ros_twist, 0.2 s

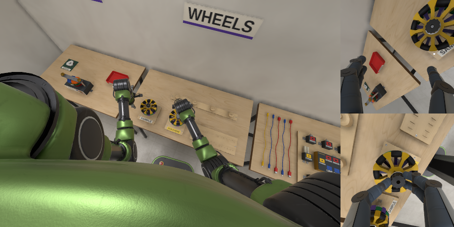R 472 64 157, -6 -3 -100, -92 -40 6, 22, tips 0 -20 145, 12 20 147, -12 19 147. L 486 404 218, 51 23 -83, -75 -34 -56, 126, tips 0 75 145, 12 -74 147, -12 -74 147. Base. Camera 90 18 1034, 39 11 -91, 27 -96 0

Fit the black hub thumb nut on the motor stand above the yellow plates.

right_twist: {linear: {x: -0.001, y: 0.000, z: 0.001}, angular: {x: 0.00, y: 0.00, z: 0.00}}
right_gripper: {position: 0.008}
right_thumb: {thumb_x: 0.000, thumb_y: 0.000, thumb_z: 0.000}
right_index: {index_x: 0.000, index_y: 0.000, index_z: 0.000}
right_middle: {middle_x: 0.000, middle_y: 0.000, middle_z: 0.000}
left_twist: {linear: {x: -0.001, y: 0.000, z: 0.001}, angular: {x: 0.00, y: 0.00, z: 0.00}}
left_gripper: {position: 0.126}
left_thumb: {thumb_x: 0.000, thumb_y: 0.000, thumb_z: 0.000}
left_index: {index_x: 0.000, index_y: 0.000, index_z: 0.000}
left_middle: {middle_x: 0.000, middle_y: 0.000, middle_z: 0.000}
cmd_vel: {linear: {x: -0.005, y: 0.000}, angular: {z: 0.00}}
